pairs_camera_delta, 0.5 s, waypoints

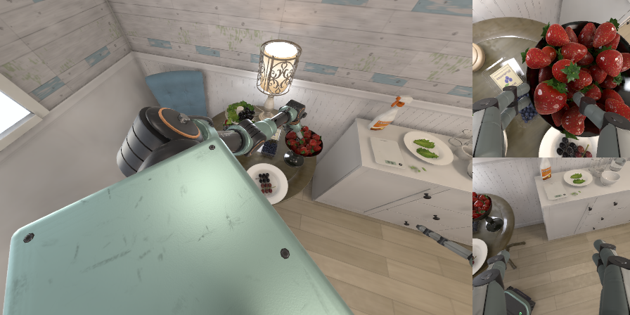R 624 244 450, 32 -11 94, 88 40 -26, 126, tips 0 -75 146, 12 74 147, -12 74 147. L 327 -132 907, 30 34 89, 53 72 -45, 67, tips 0 43 146, 12 -41 147, -12 -41 147. Camera 917, 0 -53 -85

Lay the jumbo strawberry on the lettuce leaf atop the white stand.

R: position x=+0 y=+0 z=+0 rotation rx=+0.0 ry=+0.0 rz=+0.0 | L: position x=-1 y=+0 z=-1 grip=-10 thumb thumb_x=+0 thumb_y=-5 thumb_z=+0 index index_x=+0 index_y=+5 index_z=+0 middle middle_x=+0 middle_y=+5 middle_z=+0
